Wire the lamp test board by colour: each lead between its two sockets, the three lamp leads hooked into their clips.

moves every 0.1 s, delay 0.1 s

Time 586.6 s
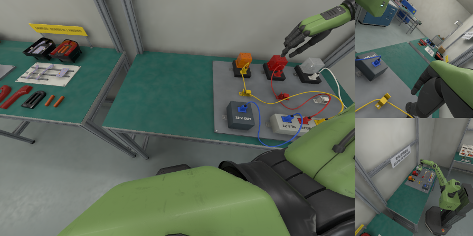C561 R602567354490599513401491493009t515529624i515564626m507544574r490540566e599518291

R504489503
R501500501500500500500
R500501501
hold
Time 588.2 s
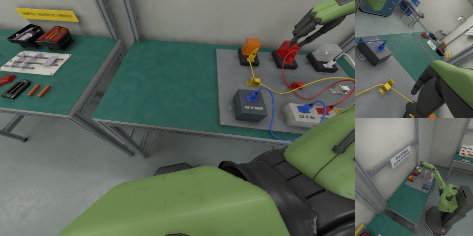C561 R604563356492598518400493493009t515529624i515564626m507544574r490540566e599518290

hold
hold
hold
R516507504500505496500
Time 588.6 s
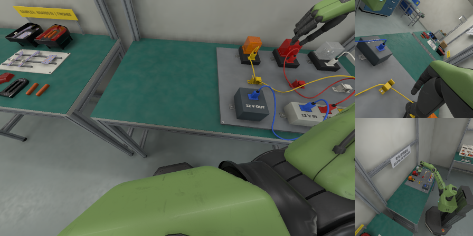C561 R604563356492598518400493493009t515529624i515564626m507544574r490540566e599518291

R531514508500509493500
R535526508499511492500
R528536506497509493500
R518542504496507494500
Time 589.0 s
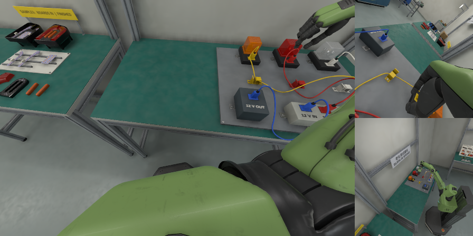C561 R615570359502599517400502505009t515529624i515564626m507544574r490540566e599525295

R510543503496504495500
R504537502497502497500
R501527501
R500514500
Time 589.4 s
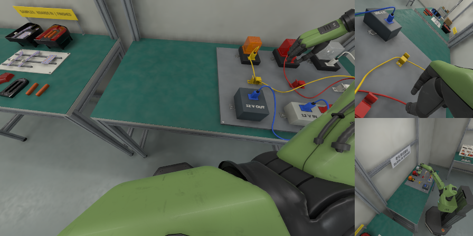C561 R619587359509599511401508510009t515529624i515564626m507544574r490540566e600530297

R500505500
R500500500500500500500
hold
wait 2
R499507496497496499500
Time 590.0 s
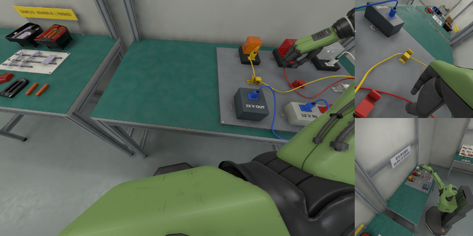C561 R619589359509599512401508510009t515529624i515564626m507544574r490540566e600531297

R498514493494493498500
R498520494495494498500
R499519498498497498500
R500512498
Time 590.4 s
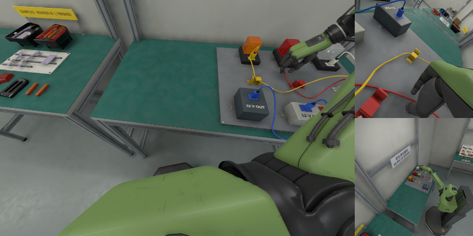C561 R619596357511599507401511502009t515529624i515564626m507544574r490540566e599534299

R500504499
R499500500500500500500
hold
hold
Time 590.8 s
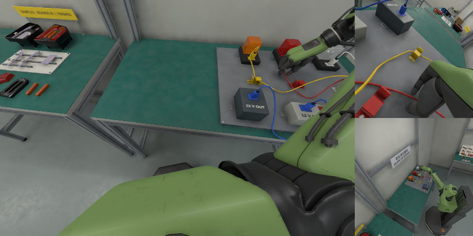C561 R619597357511599506401511502009t515529624i515564626m507544574r490540566e599534299

hold
Rt500504501i500494500
hold
Rt500504500i501494500
Rt500506500i501494500
Rt500506500i501494500
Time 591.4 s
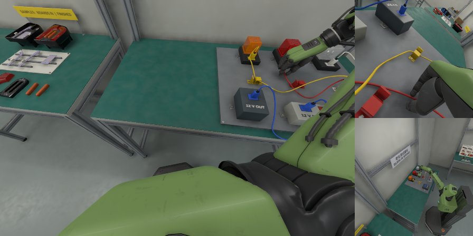C561 R619597357511599506401511502002t515533625i516558626m507544575r490540566e599534299

Rt500505500i501494500
Rt500506499i500495499
Rt500506499i501493498
Rt500507499
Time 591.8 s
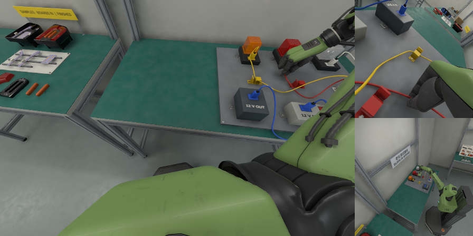C561 R619597357511599506401511502000t515538625i516552626m507544574r490540566e599534299

Rt500504499i500497499
Rt500508497i501492497m500500498r500500498
Rt501510497i502490497m500500497r500500497
hold
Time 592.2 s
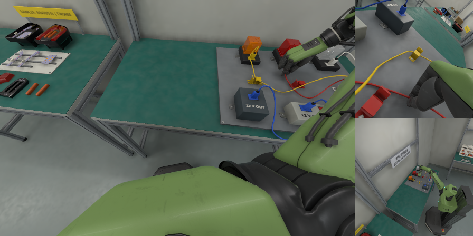C561 R619597357511599506401511502000t515538625i517550625m507544574r490540565e599534299

Rt501511497i502491497m500500497r500500497
Rm500500497r500500497
Rt500510497m500500497
Rm500500497r500500497
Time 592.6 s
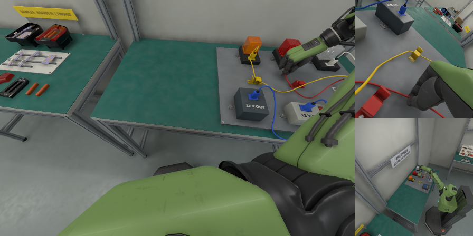C561 R619597357511599506401511502000t516540625i518550625m507544569r490540561e599534299

Rm500500497
Rm500500497r500501498
R501496499m500500497r500501498
R502490498500501501500m500501498
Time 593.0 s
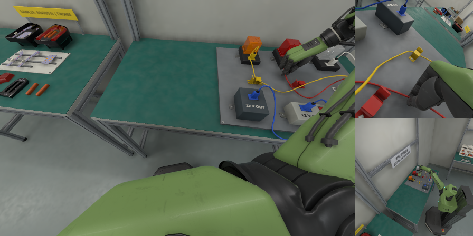C561 R619596357511599506401511502000t516540625i518550625m507544566r490541559e599534299

R505484494500505504500r500501499
R508481489499509506500
R512484485499511508500
R515491484500513508500
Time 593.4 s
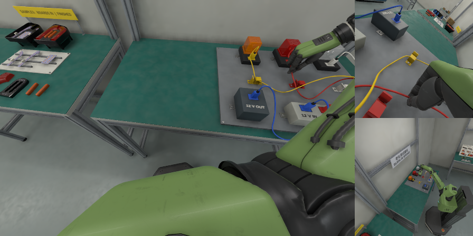C561 R622590353504600505401504512000t516540625i518550625m507545564r490542558e602533295

R515498485500513508500
R512502488500511506500
R507503493500507504500
R503502497
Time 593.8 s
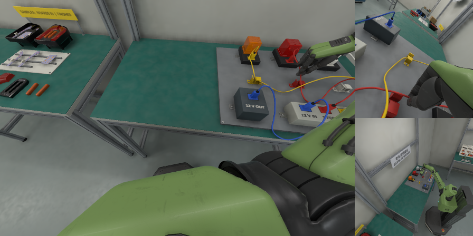C561 R626590348496600505404495527000t516540625i518550625m507545564r490542558e607535289

hold
hold
hold
R500501502501497498500
R500504504502495496500
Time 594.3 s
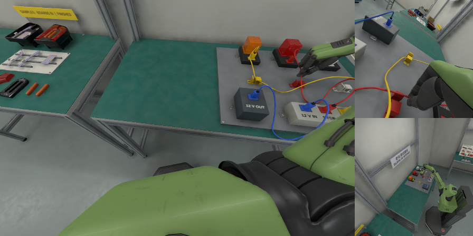C561 R627590348497600506404495527000t516540625i518550625m507545564r490542558e607535289

R500510504502496496500
R500516502
R500518500501500499500
R501517500501499499500
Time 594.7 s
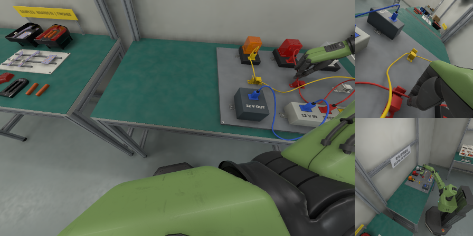C561 R627596349500600508403498523000t516540625i518550625m507545564r490542558e607536290

R501511500502495497500
R502505500504490496500
R505502499504488496500
R508501498504489496500
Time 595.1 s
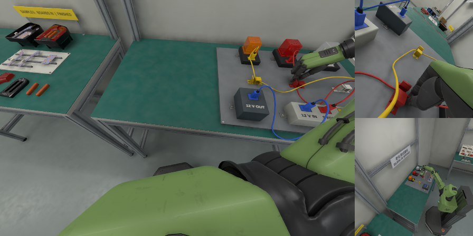C561 R628598350504599512401502512000t516540625i518550625m507545564r490542558e607537291

R511501498503494496500
R512499497502500498500
R510492496500506500500
R506486497499508502500
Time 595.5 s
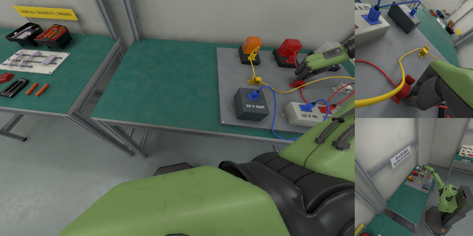C561 R632597348506599515401504510000t516540625i518550625m507545564r490542558e607538291

R502488499499506502500
hold
hold
R500499500
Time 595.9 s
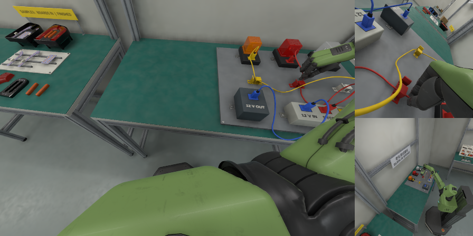C561 R633595348505599514401503516000t516540625i518550625m507545564r490542558e607538290

hold
hold
R500499500
R500498500
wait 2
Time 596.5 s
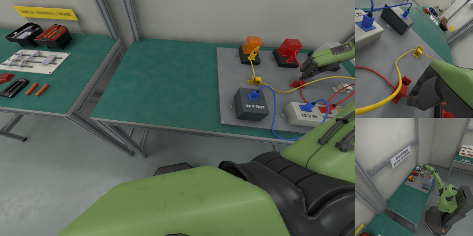C561 R633594348505599514401503515000t516540625i518550625m507545564r490542558e607538290

hold
R499499501t500508497i500493497m500500501
R498498503500501499500t500501498i499501499m500499504r500499503
R497496504t500493499i498510500m500498508r500499505
R497494503t500491499i498514500m500499508r500500507
R497487501500499501500t500492500i498515499m500500506r500499506
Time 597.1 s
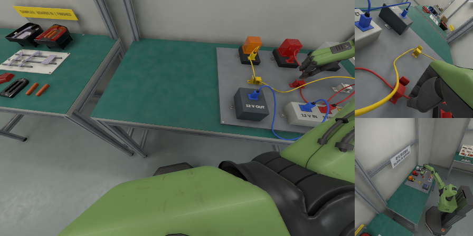C561 R632593349506599513401504516000t515536624i517553626m507543570r490541561e607537291

R497479499i499508500
R498471497499499501500t500498500
R499469496499500501500
R499478497i500499500
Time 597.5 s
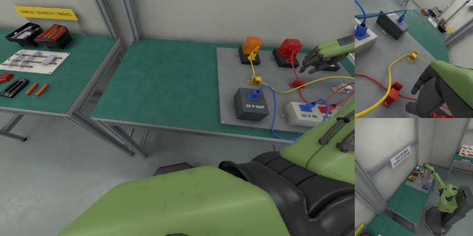C561 R632586349504599513401502515010t515529624i515565625m507543574r490540566e606535292

hold
hold
hold
hold
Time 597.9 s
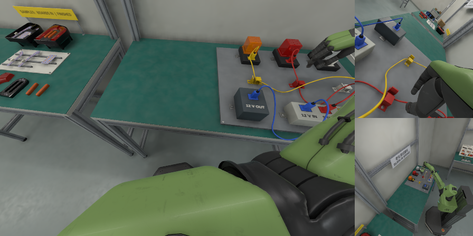C561 R631580348504599513401502515009t515530624i515564625m507543574r490540566e605534292

hold
R500501499
hold
hold
hold
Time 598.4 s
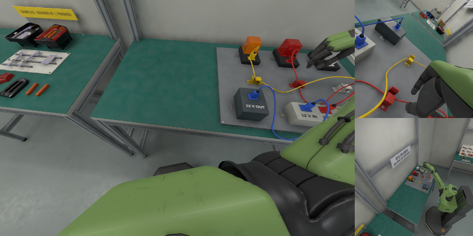C561 R632580348504599513401502515009t515530624i515564625m507543574r490540566e605534292

R504483497503499499500
R509466494506498499500
R515458487508498498500
R517464483507499497500
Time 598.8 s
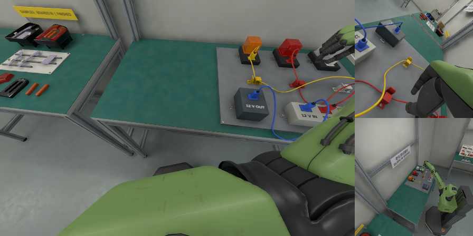C561 R635570346505598520401502513009t515530624i515564625m507543574r490540566e605533291

R513479487504500498500
hold
hold
hold
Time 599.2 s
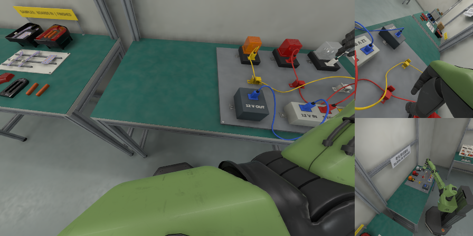C561 R638564343507597523401504514009t515530624i515564625m507543574r490540566e606533291

hold
R499499500
R499494500e500495500
R500486500e500487500
R500478500e500479500
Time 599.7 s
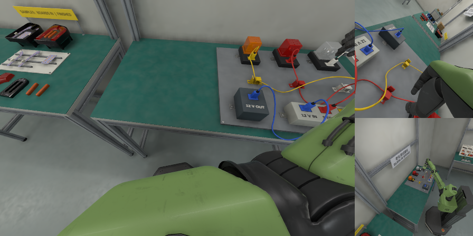C561 R638564343507597523401503514009t515530624i515564625m507543574r490540566e605532291

R500474500e500476500
R500473500e500476500
R500475500e500476500
R500481500e501480500
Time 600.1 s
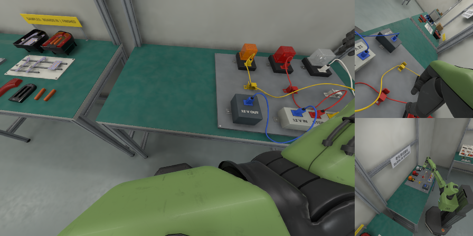C561 R638563343507597523401504514009t515530624i515564625m507543574r490540566e605531291

R500491500e501489500
hold
hold
hold
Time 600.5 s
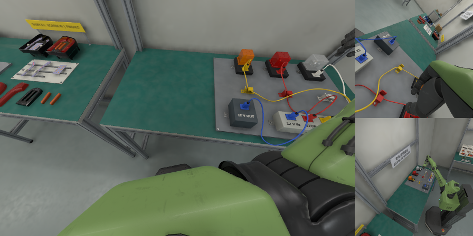C561 R638565343507597523401503514009t515530624i515564625m507543574r490540566e606533291

hold
R500498500 B500500501
B500500504
B500500511
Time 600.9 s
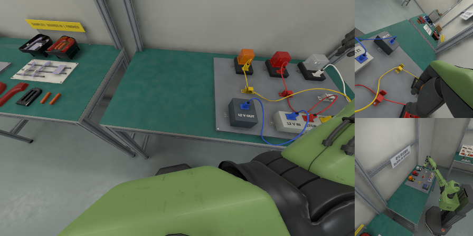C561 R638564343507597523401504514009t515530624i515564625m507543574r490540566e605533291

R500500500 B500500521
R499500501 B500500531
B500500540
B500500548
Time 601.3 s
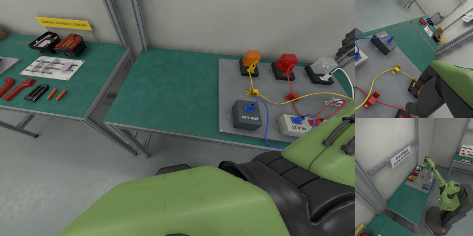C561 R638564343507597523401504514009t515530624i515564625m507543574r490540566e604533293

R499499501 B500500556
B500500563
R498500501500499500500 B500500570
B501500575
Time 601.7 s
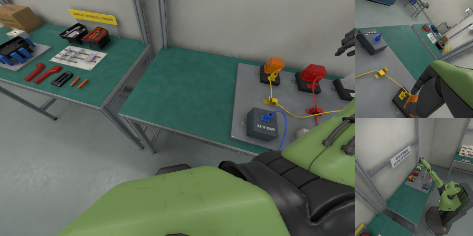C561 R638564343507597523401504514009t515530624i515564625m507543574r490540566e603533294

B501500580
B501500583
B500500586
R499499500 B501500587
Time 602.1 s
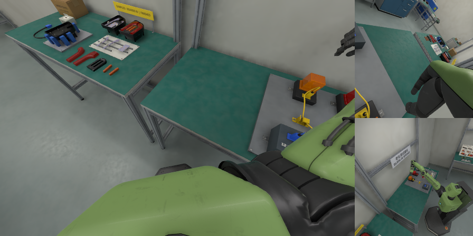C561 R638564343506597523401503513009t515530624i515564625m507543574r490540566e603533294

B501500587
B501500586
B501500584
B501500582
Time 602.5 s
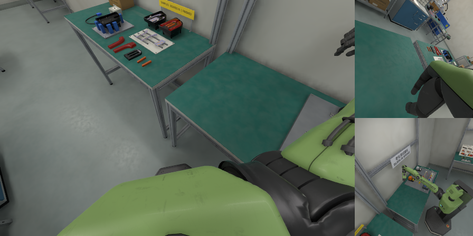C561 R638564343506597523401504513009t515530624i515564625m507543574r490540566e603533294

B501500578
B501500573
B501499566
R501499499 B500499559
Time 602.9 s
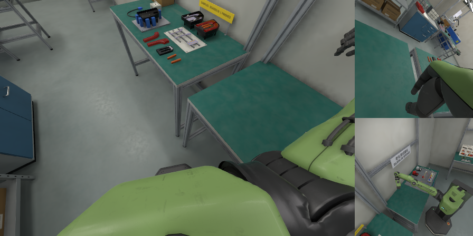C561 R638564343506597523401504513009t515530624i515564625m507543574r490540566e604533293

B500499551
B501499543
R501500499 B501499534
B501499525
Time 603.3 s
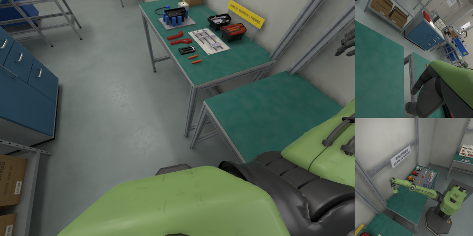C561 R638564343507597523401504513009t515530624i515564625m507543574r490540566e605533292

R501500499 B500499516
R501499498
B495499501
R501500499500501500500 B486499498
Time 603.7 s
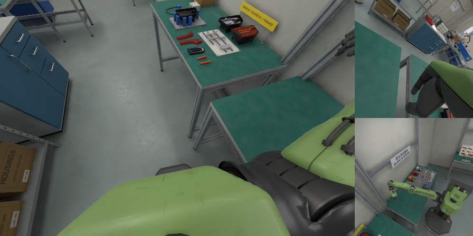C561 R638564343507597523401504513009t515530624i515564625m507543574r490540566e606533291

B475499497
B465500493
R500498497 B457500489
B449501489
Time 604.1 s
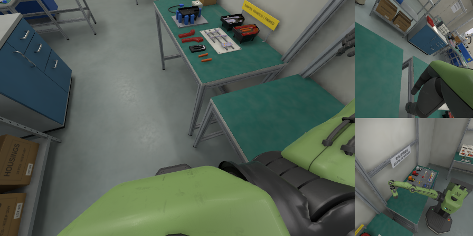C561 R639564343507597523401504514009t515530624i515564625m507543574r490540566e606533288

B442501490
B435502491
B431502493
B428502494
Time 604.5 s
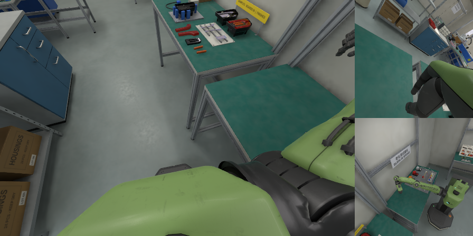C561 R638564343507597523401504514009t515530624i515564625m507543574r490540566e606533287

B427502497
B427502498
B428502499
B430502500
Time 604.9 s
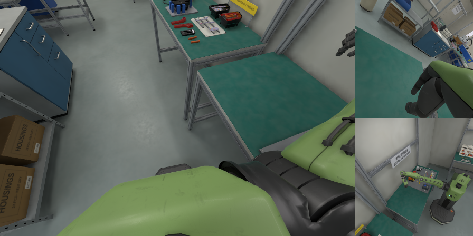C561 R638564343507597523401504514009t515530624i515564625m507543574r490540566e606533287

B434502501
B440501502
B447501503
B455501503
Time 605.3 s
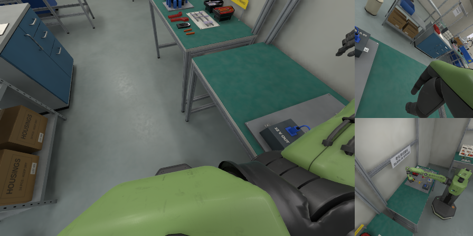C561 R638564343507597523401504514009t515530624i515564625m507543574r490540566e606533289

B463501503
B473501503
B483501503
B493501501
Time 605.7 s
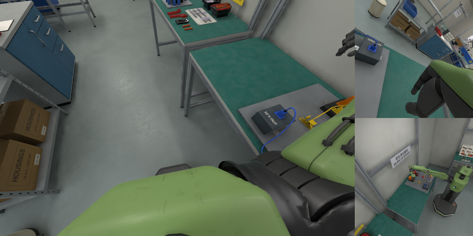C561 R638564343507597524401504514009t515530624i515564625m507543574r490540566e605533291

B498501496
B501501485
B500501472
R501500498 B500501461
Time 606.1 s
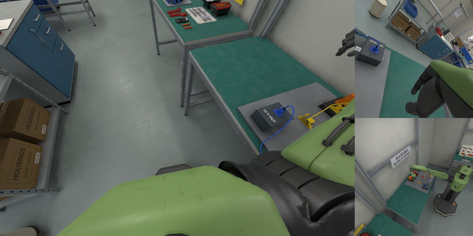C561 R638564343507597523401504514009t515530624i515564625m507543574r490540566e607533289

R501500498 B500501452
R501500498 B500501444
B500501436
B500501430
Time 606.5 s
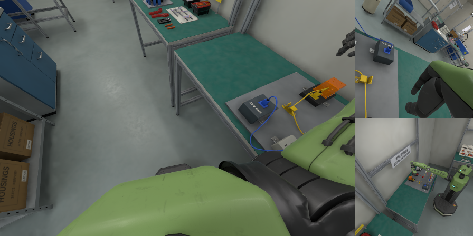C561 R639564342507597523401504514009t515530624i515564625m507543574r490540566e608533288

R501499498 B500501425
B500501419
B500501416
B501501415
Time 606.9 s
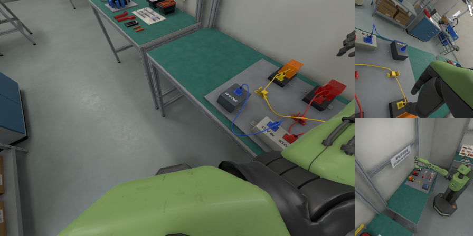C561 R639564342507597523401504514009t515530624i515564625m507543574r490540566e606533291

B501501415
B501501416
B500501418
B500501422
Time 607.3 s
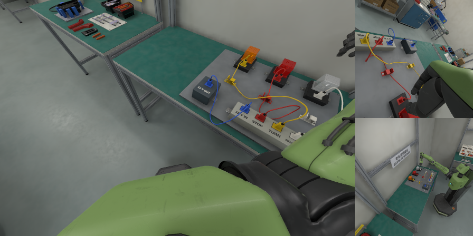C561 R639564342507597523401504514009t515530624i515564625m507543574r490540566e608533287

B501501427
B501501434
B501501441
R499500501 B501502450
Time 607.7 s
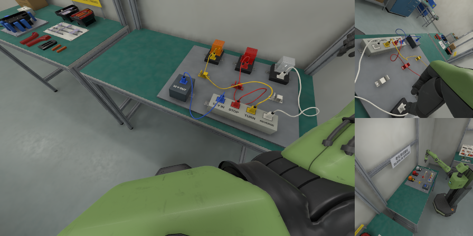C561 R639564342507597523401504514009t515530624i515564625m507543574r490540566e607533288

B501502460
B501502470
R498499501 B501502480
R498499501
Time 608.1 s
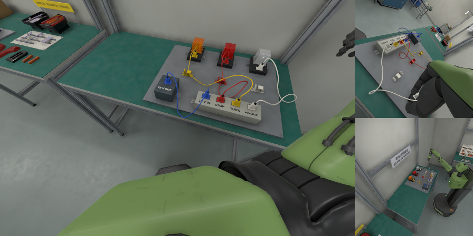C561 R639564342507597523401504514009t515530624i515564625m507543574r490540566e606533291

R498500502
hold
hold
hold
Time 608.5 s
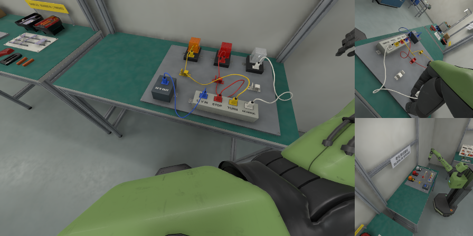C561 R638564343507597523401504514009t515530624i515564625m507543574r490540566e606533291

R487509517497500499500 B500500500
R474519533495500498500
R465525540494500497500
R464528537494500497500
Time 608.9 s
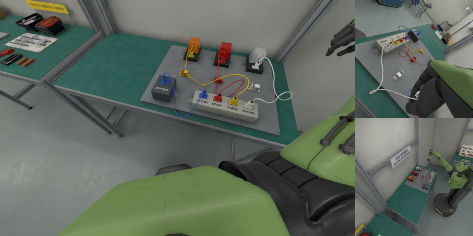C561 R632569351509598519401506513009t515530624i515564625m507543574r490540566e602531295

R465532532494501496500
R468537527495501496500
R475544520496502496500
R483549512497502497500
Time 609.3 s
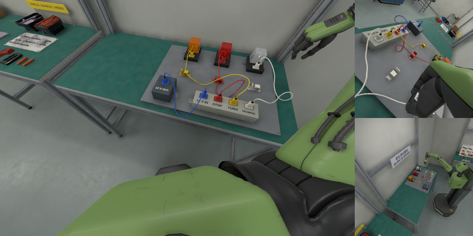C561 R618583363514598510402513514009t515530624i515564625m507543574r490540566e597529300

R492544505499502497500
R497533501500501498500
R500517500
R500506500
